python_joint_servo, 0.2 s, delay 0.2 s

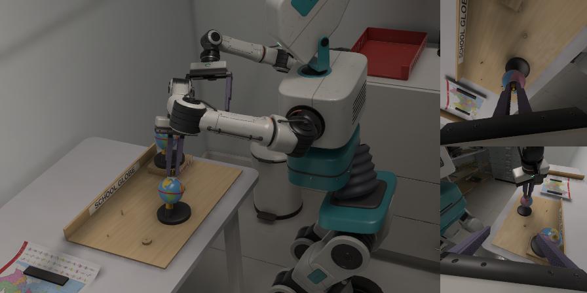R joints 69 35 -49 88 112 -90 132, 463 -50 975, -20 73 -65, 98 21 -7, 128. L joints 116 33 -114 102 -82 98 7, 455 247 911, 2 40 -92, -83 -51 -24, 15. Torso joints 273. Base. Camera -430 1705 2018, 38 -77 -52, -92 -39 -8
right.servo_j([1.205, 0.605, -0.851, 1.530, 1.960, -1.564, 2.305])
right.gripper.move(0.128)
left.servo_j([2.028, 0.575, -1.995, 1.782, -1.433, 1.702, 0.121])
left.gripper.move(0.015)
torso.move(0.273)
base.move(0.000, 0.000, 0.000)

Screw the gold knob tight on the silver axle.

right.servo_j([1.204, 0.605, -0.851, 1.530, 1.960, -1.564, 2.305])
left.servo_j([1.997, 0.589, -1.955, 1.783, -1.453, 1.727, -0.845])
left.gripper.move(0.000)
